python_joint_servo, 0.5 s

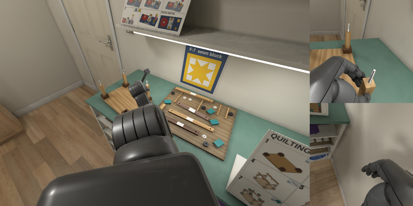R joints 119 101 -112 137 -105 83 -133, 277 -377 204, -25 4 -97, 95 -16 -26, 96, tips 15 -12 123, 21 106 124, 4 106 125, -13 107 122, -28 104 102. L joints 18 13 98 114 1 -73 36, 73 738 121, 58 41 -70, 60 -80 3, 18, tips 15 -29 124, 23 -61 126, 6 -62 124, -10 -43 56, -22 -42 51. Torso joints 365. Base. Head 79 44. Camera 6 81 621, 14 71 -69, 98 -19 0
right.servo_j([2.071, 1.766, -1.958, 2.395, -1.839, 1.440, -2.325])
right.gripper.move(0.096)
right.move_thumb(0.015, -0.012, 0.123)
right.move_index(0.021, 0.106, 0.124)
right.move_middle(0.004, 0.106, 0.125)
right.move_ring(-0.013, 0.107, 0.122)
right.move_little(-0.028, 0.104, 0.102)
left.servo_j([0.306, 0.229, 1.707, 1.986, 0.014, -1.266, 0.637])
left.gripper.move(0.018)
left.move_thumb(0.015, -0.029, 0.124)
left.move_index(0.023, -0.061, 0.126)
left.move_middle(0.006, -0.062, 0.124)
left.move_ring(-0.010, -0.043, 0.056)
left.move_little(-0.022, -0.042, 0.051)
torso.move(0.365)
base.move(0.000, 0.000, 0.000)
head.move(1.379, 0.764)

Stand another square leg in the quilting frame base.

left.servo_j([0.298, 0.202, 1.721, 1.954, 0.032, -1.209, 0.627])
left.gripper.move(0.002)
left.move_thumb(0.015, -0.041, 0.121)
left.move_index(0.022, -0.053, 0.124)
left.move_middle(0.006, -0.057, 0.123)
left.move_little(-0.021, -0.041, 0.052)
